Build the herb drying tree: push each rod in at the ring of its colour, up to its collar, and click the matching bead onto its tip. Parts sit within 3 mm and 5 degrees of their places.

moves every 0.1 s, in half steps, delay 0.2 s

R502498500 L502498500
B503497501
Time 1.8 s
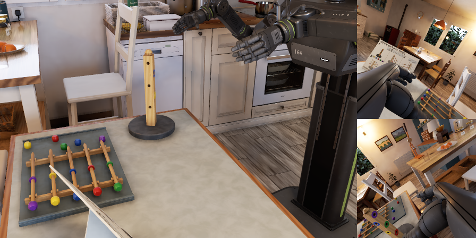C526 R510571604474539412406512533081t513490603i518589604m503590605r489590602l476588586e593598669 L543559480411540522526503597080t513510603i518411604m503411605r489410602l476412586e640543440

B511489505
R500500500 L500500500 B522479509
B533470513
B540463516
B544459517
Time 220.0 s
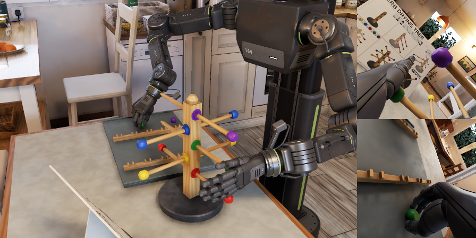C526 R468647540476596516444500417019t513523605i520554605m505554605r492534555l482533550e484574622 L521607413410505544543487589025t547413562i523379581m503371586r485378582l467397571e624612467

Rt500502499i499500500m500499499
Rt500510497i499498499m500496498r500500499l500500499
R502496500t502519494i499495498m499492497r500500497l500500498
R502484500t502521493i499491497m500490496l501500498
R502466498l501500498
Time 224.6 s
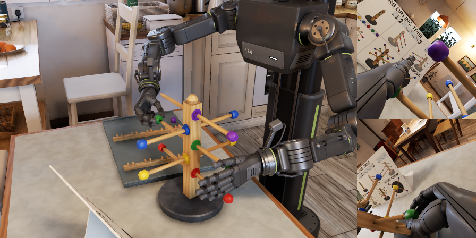C526 R488607468562528427423540450015t513525604i520553605m505552605r492535547l482535543e487581587 L519608415410504544543487589025t547413562i523379581m503371586r485378582l467397571e624613467

R508500492e503496486
R508498492
R506498494
hold
hold
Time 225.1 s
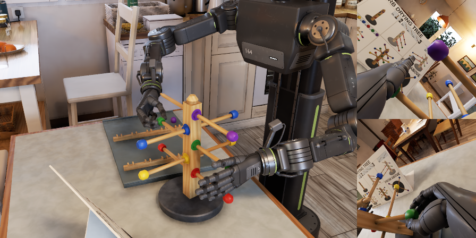C526 R490607466562528426423540451015t513525604i520553605m505552605r492535547l482535543e487580585 L519608415410504544543487589025t547413562i523379581m503371586r485378582l467397571e624613467

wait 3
R504498504 L500498504
hold
hold
R502498502 L500498504
hold
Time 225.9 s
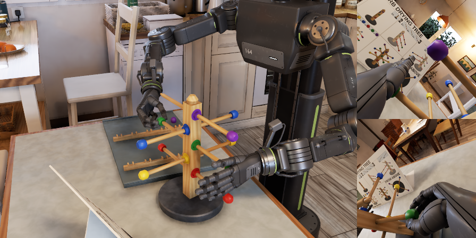C526 R490607466562528426423540451015t513525604i520553605m505552605r492535547l482535543e487580585 L519608415410504544543487589025t547413562i523379581m503371586r485378582l467397571e624613467

hold
Rt501514496i499493498m500493497 L510496488502500498500
Rt500505499i500498499m500497499 L521494473504500496500
Rt500499500i500501500m500501500 L527482465508500488500
Rt500499500i500502500m500501500 L525468469513502480500
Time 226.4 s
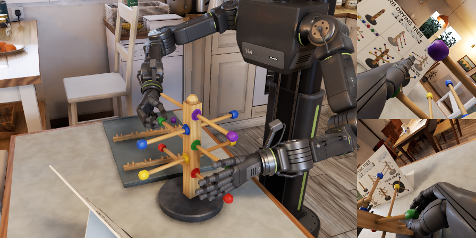C526 R490607466562528426423540451015t513525604i520553605m505552605r492535547l482535543e488580585 L520608414411505544543486589025t547413562i523379581m503371586r485378582l467397571e624612466

Rt500498500i500502500m500502500 L517456481519502473500
R500498506t500498500i500503500m500502500 L510450490521502469500
R489498522t500495500i500505500m500507500r500500501l500499501 L506450496521500467500
R476498543500498502500t500490500i500511500m500511500r500498503l500500502 L502448500521500467500
R478504561504492510500m500510500r500499505l500499503 L498448506523500467500
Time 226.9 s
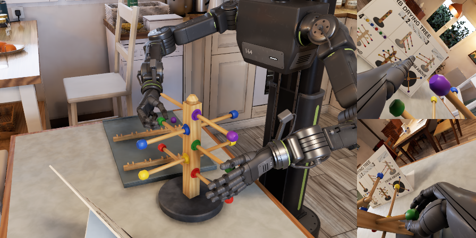C526 R490607466562528426423540451021t513522604i520556605m505555605r492535547l482535543e487580586 L524601409413514547541468585025t547413562i523379581m503371586r485378582l467397571e628600457

R483510571507486520500r500499503l501498503 L494450512521502469500
R497516572511482528500r500500502l501498504 L487460524517502475500
R507520570513478533500r500501503l500500503 L481472533511500482500
R513522567515476537500r500500503l500500503 L483484529506500490500
R516522565515476537500e490474540
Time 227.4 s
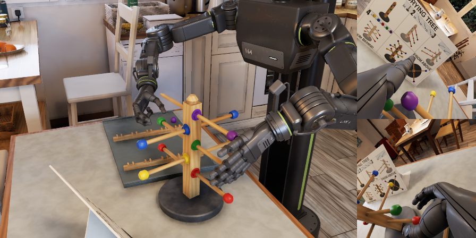C526 R486610480563539433422533446041t513513604i520566605m505566605r492534551l482533547e484579598 L522592411418526551532447578025t547413562i523379581m503371586r485378582l467397571e624590452

R516522565515476537500r500500502e492476540 L498496508
R518522565515476537500r500500501
R518522565515476535500
R518522563515476535500
R516522563515478535500
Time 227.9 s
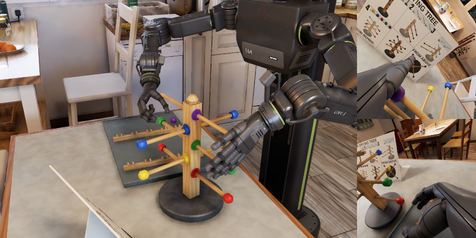C526 R489615494559563449426518435041t513512604i520566605m505566605r492534555l482533550e483574608 L521590414418527551530444577025t547413562i523379581m503371586r485378582l467397571e623589452

R516522563515476537500
R518524565515476537500
R518524565515476537500
R518524565515476535500
R518524563515476535500
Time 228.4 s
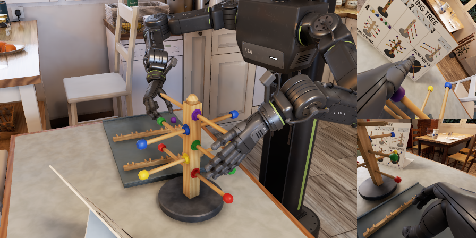C526 R492621508546582467435506424041t513512604i520566605m505566605r492534555l482533550e483572616 L520590414418527551530444577025t547413562i523379581m503371586r485378582l467397571e623589452

R518524563515478535500e503486530
R518524563515478537500
R520524565515476537500
R520524565515476537500
R520526563515476535500
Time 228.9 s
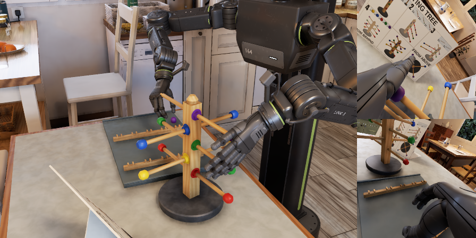C526 R495627522526595482448498414041t513512604i520566605m505566605r492534555l482533550e484569624 L520590414418527551530444577025t547413562i523379581m503371586r485378582l467397571e623589452

R520526563515478535500
R518526563515478535500
R518526565515476537500
R520528565515476537500
R520528565515476537500
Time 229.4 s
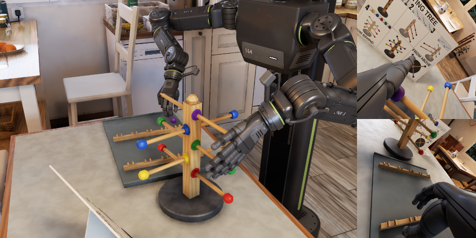C526 R498633537501600495465496406041t513512604i520566605m505566605r492534555l482533550e486570632 L520590414418527551530444577025t547413562i523379581m503371586r485378582l467397571e623589452

R520528565515478535500
R518526561513478533500
R512518543509486522500
R509508522506492512500
hold
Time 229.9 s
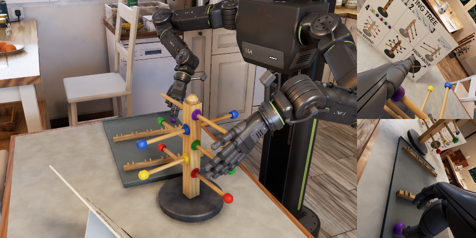C526 R501639550474597503483499401041t513512604i520566605m505566605r492534555l482533550e489572639 L520590414418527551530444577025t547413562i523379581m503371586r485378582l467397571e623589452

hold
hold
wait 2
R500500502
hold
hold
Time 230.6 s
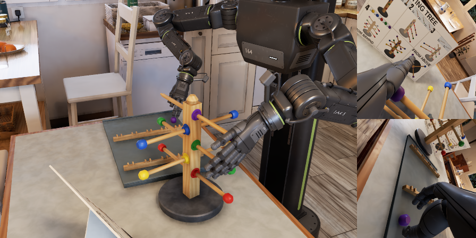C526 R501640552471596504485500401041t513512604i520566605m505566605r492534555l482533550e489573639 L520590414418527551530444577025t547413562i523379581m503371586r485378582l467397571e623589452

R500500500
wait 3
R494516504t500505500i500495500m500495500e498500496
R488534506
R486540505t500505500m500495500
R488534504t500504500i500496500m500495500
R494520504t500504500i500496500m500495500
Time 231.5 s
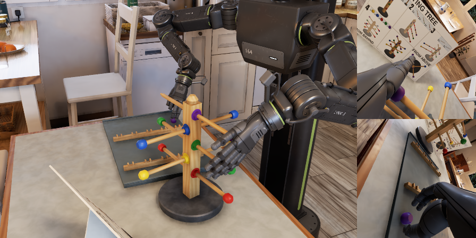C526 R499645552471596504485500401033t513517605i520562605m505562605r492534555l482533550e489574638 L520590414418527551530444577025t547413562i523379581m503371586r485378582l467397571e623589451

Rt500504500i500496500m500495500
Rt500504500i500496500m500494500
Rt500505500i500496500m500494500
Rt500505500i500496500m500494500
Rt500505500i500496501m500494500
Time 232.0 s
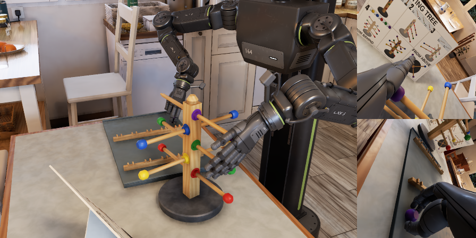C526 R498647553471596504485500401020t513522605i520556605m505554606r492534555l482533550e489575638 L520590414418527551530444577025t547413562i523379581m503371586r485378582l467397571e623589451

Rt500499499i500496500m500500499
Ri500495500
Rt500507498i500498499m500495498
R502498502t501516497i499496499m500492498r500500499l500500499
R502484500t501516497r500500498l501500498
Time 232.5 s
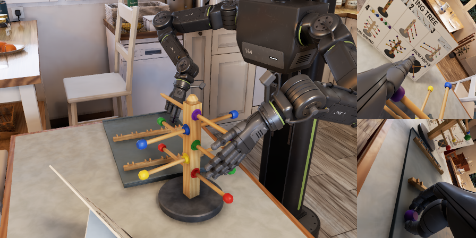C526 R498647553471596504485500401018t513522604i520551606m505552605r492534555l482533550e489575638 L520590414418527551530444577025t547413562i523379581m503371586r485378582l467397571e623589451

R500466498t501516496i499494498m500492497
R496442490496504494500i499492498m500490496r500500498l501500498
R495426478495508486500i499492497r499500498l500500498
R489428462491514476500r499500498
R488438446487518467500r500500498l500500498e485472475
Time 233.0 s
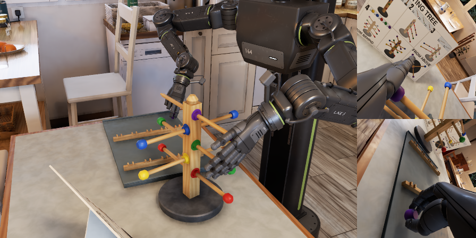C526 R498639551474597504483499402015t513524605i521552606m506551606r492534552l483533547e489571639 L520590414418527551530444577025t547413562i523379581m503371586r485378582l467397571e623589451

R484448437485522463500e483476463
R482452435483522463500i498494498r500500498l500501498e483476465
R484454435483522463500e485484465
R484456437483522463500t501516495m499490495r500500498l500501498e487490467
R484456437483522461500t501515495r500501498e489494466
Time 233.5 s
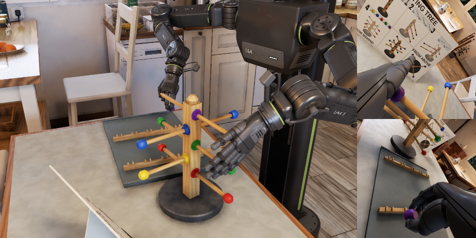C526 R495627537500600495467496406015t513524605i520552605m506551606r492534549l482534545e486565633 L520590414418527551530444577025t547413562i523379581m503371586r485378582l467397571e623589452

R484456437483522461500t501516495i499493498l500501499e489494464
R484456437483522463500t501515495i499494498m499491496e489494464
R484456437483524463500t501516495i499493498r500501499e489494462
R484456437483524463500t501517495m499490496e491498462 Le498498498
R484456439483522461500t501518494m500490495
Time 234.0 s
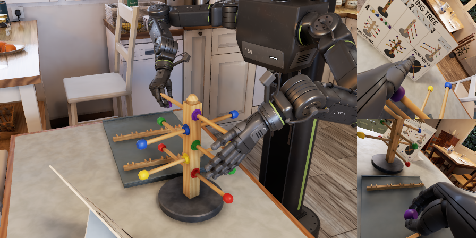C526 R493618523527594482450497413015t514524605i520552605m505551606r492535547l482535543e483564625 L520590414418527551530444577025t547413562i523379581m503371586r485378582l467397571e623590452

R486456439483522463500t501520493i498491497m500489495
R486458439483522463500t501521493
R486460437483524463500
R486460437483522461500
R486458437483522461500
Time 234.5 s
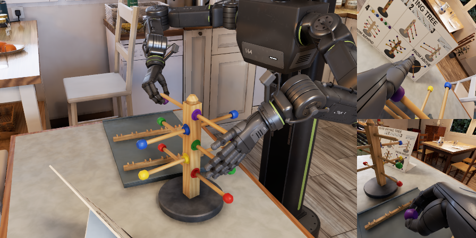C526 R490608508548580465436504423014t514525605i520552605m505550606r492536547l482535543e482564617 L520590414418527551530444577025t547413562i523379581m503371586r485378582l467397571e623589451

R486458439483522463500
R486458439485524463500
R488460440485524463500
R488460438483524461500
R488460438483522463500e502504450
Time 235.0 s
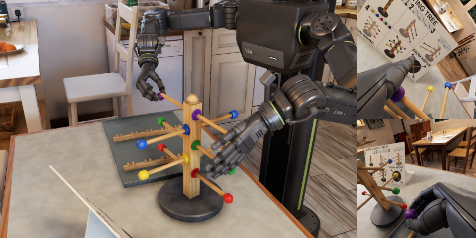C526 R487598493561559448427516434014t514525605i520552605m505550606r492536547l482535543e482567608 L520590414418527551530444577025t547413562i523379581m503371586r485378582l467397571e623589451

R488460440483522463500t500520493m499488494e504506454
R490460440483522463500e506506452
R500466436485520467500e508508446
R510472436489516474500e508500440
R512482454493510484500e508502458
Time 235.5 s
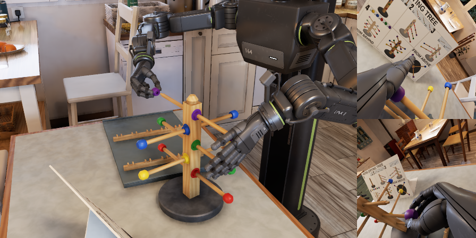C526 R485589478565534432424530443014t514525605i520552605m504550605r492536547l482535543e483568597 L520590414418527551530444577025t547413562i523379581m503371586r485378582l467397571e623589451

R507490478
R502496496t499514496i499494498m501491496r499501500
hold
hold
hold
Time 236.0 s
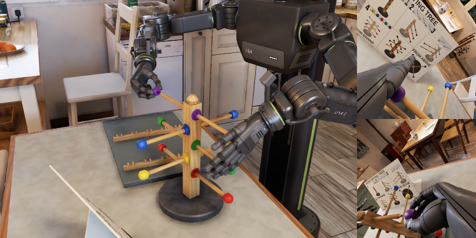C526 R486587472564527428424534445014t513524605i520552605m504550605r491536547l482535543e483568592 L520590414418527551530444577025t547413562i523379581m503371586r485378582l467397571e623589451

hold
R504498498500502500500 L498498506
R508496494 L494498510
R510496488 L491498514
R512496488 L491500514
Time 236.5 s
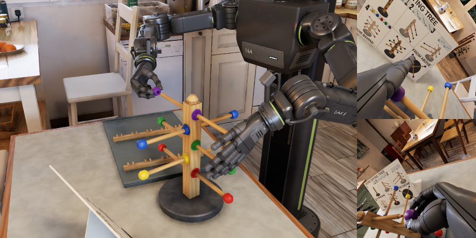C526 R487587471563527428423534446015t513524605i520552605m505550605r491536547l482535543e484568591 L520590414418527551530444577025t547413562i523379581m503371586r485378582l467397571e623589451

R510498490
R508498492 L498498508
R506500494
R506500494
R508500494
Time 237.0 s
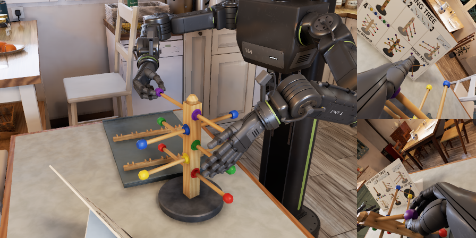C526 R489587468563527427423534446015t513524605i520552605m505550605r491536547l482535543e484567588 L519591415418527551530444577025t547413562i523379581m503371586r485378582l467397571e623589452

R508500492
hold
R504498500
R504498502
hold
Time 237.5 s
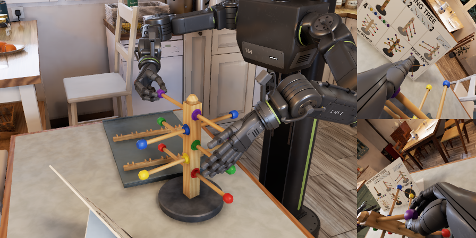C526 R490587467563527427423534446015t513524605i520552605m505550605r491536547l482535543e485568587 L519590415418527551530444577025t547413562i523379581m503371586r485378582l467397571e623589452

hold
Rt499512497i499496499m500493497
Rt500504499i500499500m500498499
R502498504t500499500i500501500m500501500
Rt500499500i500501500m500501500
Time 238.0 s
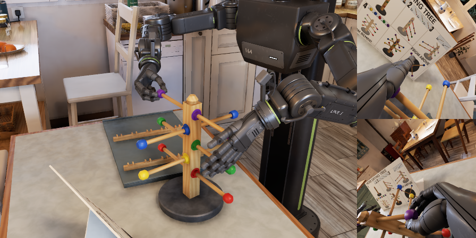C526 R490587467563527427423534446015t513524605i520552605m505551605r491536547l482535543e485568587 L519590415418527551530444577025t547413562i523379581m503371586r485378582l467397571e623589452

Rt500498500i500502500m500501500
Rt500498500i500503500m500502500
Rt500495500i500506500m500507500r500499501l500500501
Rt500492500i500509500m500512500r500500503l500499503
Rt500494500m500510500r500499504
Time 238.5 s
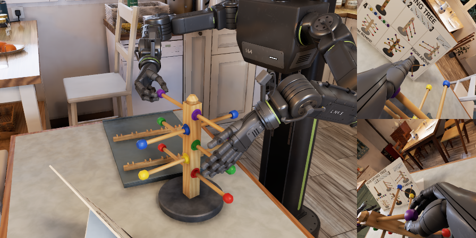C526 R490587467563527427423534446022t513520605i520556605m505554606r491536547l482535543e485568587 L519591415418527551530444577025t547413562i523379581m503371586r485378582l467397571e623589452

Rr501497504l501498504
Rm501501500r501498503l501499503
Rr500499504l500500502
Rl500500501
Rt500501500l500500501
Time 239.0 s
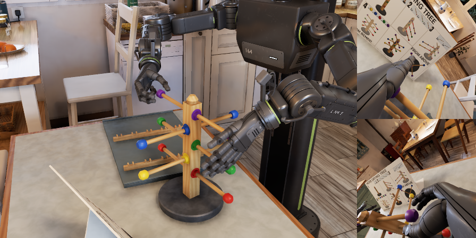C526 R490587467563527427423534446037t512514605i520563605m505564606r492534553l482533548e485568587 L519590415418527551530444577025t547413562i523379581m503371586r485378582l467397571e623589452

Rr500500501
Rl501500501
R500498506
R489498520
R476498539l500500501
R460496563 L500498504
R451496574
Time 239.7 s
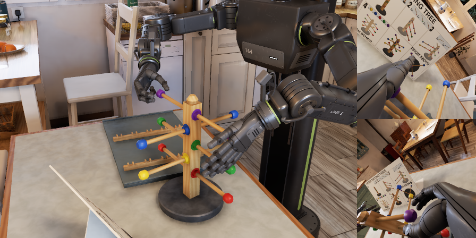C526 R488587469563527427423534446036t512515605i520563605m506563606r492534555l482533550e484568589 L519591415418527551530444577025t547413562i523379581m503371586r485378582l467397571e623589452

R462496559e492502548
R481498533
hold
hold
hold
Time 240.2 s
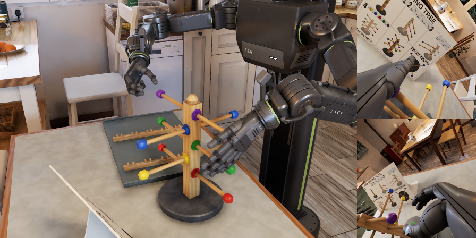C526 R481587479563527427423534446036t512515605i520563605m506563606r492534555l482533550e482568598 L519591415418527551530444577025t547413562i523379581m503371586r485378582l467397571e623589452

hold
hold
hold
R502496504
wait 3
Ri500501500
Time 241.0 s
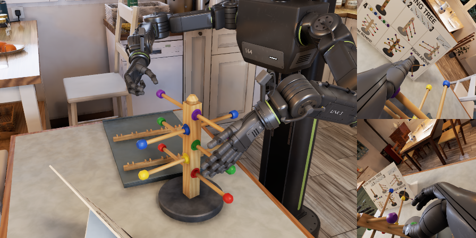C526 R481586479563527427423534446036t512515605i520563605m506563606r492534555l482533550e482568599 L519591415418527551530444577025t547413562i523379581m503371586r485378582l467397571e623589452

Rt513506500i500509500m500504501r500500501
Rt535523493i501527496m500522502r500500514l500499505
Rt544541480i502545486m499541497r497523541l497506525
Rt532553467i502544480m498553484r494566539l489535537
Rt505553462i501531480m498541482r494583515l483565520
Rt489537474m499525483r497565491l484561500
Rt488519485i500506493m500511491r499530485l495540485
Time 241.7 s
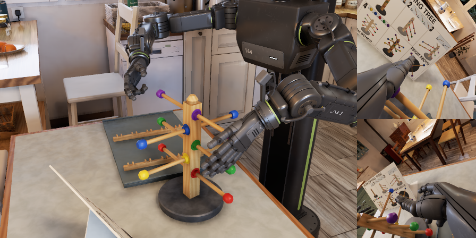C526 R481586479563527427423534446039t561559583i522611591m504611600r487571601l475548584e482568599 L519591415418527551530444577025t547413562i523379581m503371586r485378582l467397571e623589452

Rt493506497m500506494r500509492l500511492
R502500500500502502500t496502500r500506494l501506494
R509502484496514504500m500501499
R519502469488524508500t498501500
R530500455482532509500
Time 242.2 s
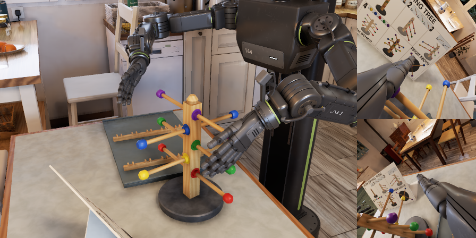C526 R481586479562528427423534447025t548587563i522620581m504629586r485620583l466601574e482567598 L519591415418527551530444577025t547413562i523379581m503371586r485378582l467397571e623589452

R532498451480534511500
R528496449478538511500e534604447
R522496451476540511500e544604440
R524496451476540509500t501500500
R526498449478540509500e567596424
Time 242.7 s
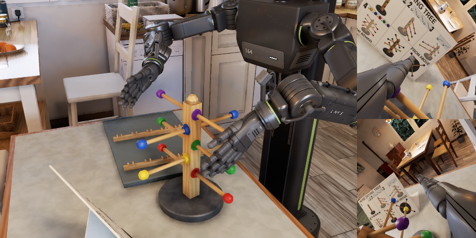C526 R486587468541522412410522463025t547587562i522620581m504629586r486622582l466603571e487582589 L519591415418527551530444577025t547413562i523379581m503371586r485378582l467397571e623589451

R530498445480536507500e579588417
R532500445484530507500t498501500
R523500463490520504500t497501500
R513500482
R504500498t499500500
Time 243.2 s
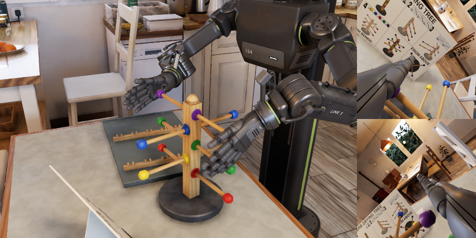C526 R491586455516510402402512485025t547587562i522620581m504629586r486622582l466603571e501598573 L519591415418527551530444577025t547413562i523379581m503371586r485378582l467397571e623589452

Rt501499500
hold
R502498500
R504498494t501500500
R507498486 L502496504498500500500
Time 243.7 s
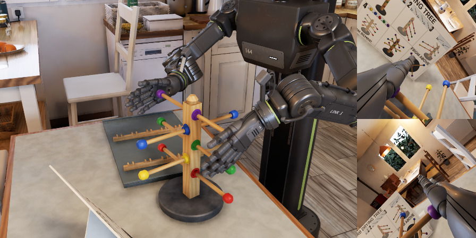C526 R492586454513508401401511488025t546587562i522620581m504629586r486622582l466603571e503599572 L519591415418527551530444577025t547413562i523379581m503371586r485378582l467397571e623589452

R509498486 L500496508
R508498488 L496496512
R510498490 L491498516
R515498485 L489498520
R517498483 L487498524
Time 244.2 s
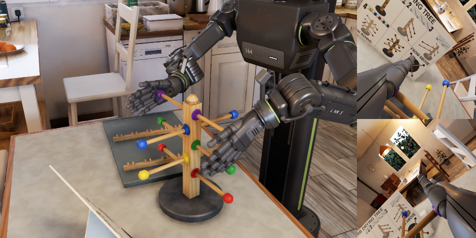C526 R493586452513509401401511488025t547587562i522620581m504629586r486622582l466603571e504599570 L519590416418527551530445578025t547413562i523379581m503371586r485378582l467397571e623589452

R519496481 L485498525
R519496483 L483498525
R519496485498502500500 L483500523
R514496491 L485500517
R510496496 L492500510
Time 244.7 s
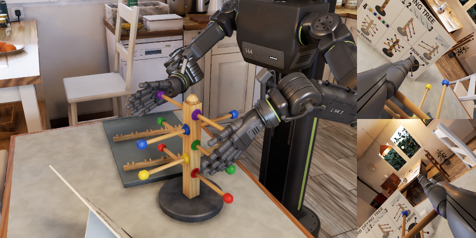C526 R493586451514509401401511487025t547587562i522620581m504629586r486622582l466603571e504599569 L519590416419527551531445578025t547413562i523379581m503371586r485378582l467397571e623589452

R508498498496504498500 L494498504498500498500
R508500500 L498496498496500496500
R506502500496504498500
L498498502
L498498504498500500500
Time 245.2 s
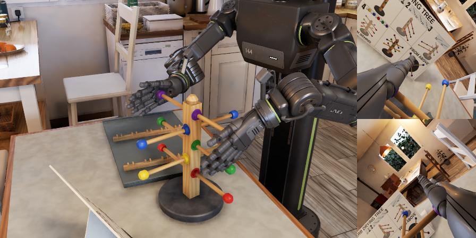C526 R494586451513508401401512488025t547587562i522620581m504629586r486622582l466603571e505600569 L519590415420528552531445578025t547413562i523379581m503371586r485378582l467397571e622589451

hold
hold
hold
R504496504 L496498508
R502496506e496496500 L494498510
R502498506e496496500
